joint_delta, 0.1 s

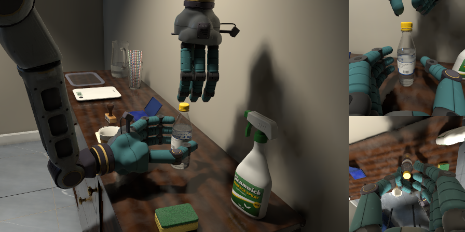R joints -8 64 -27 52 4 65 144, 901 -261 263, 0 0 -100, -87 -50 0, 39, tips 0 -35 232, 37 33 234, 0 33 235, -37 33 234. L joints -27 100 -25 80 -5 -81 98, 875 -235 105, 83 -56 1, -56 -83 0, 90, tips 0 61 232, 37 -57 235, 0 -57 235, -37 -57 235. Torso joints 283. Camera 42 -506 548, 87 30 -39, 35 -94 6

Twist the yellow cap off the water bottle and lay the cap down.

R501506500505501488501501t500499500i500500500m500500500r500501500 L497500500492504516501491t500495500i500505500m500505500r500505500
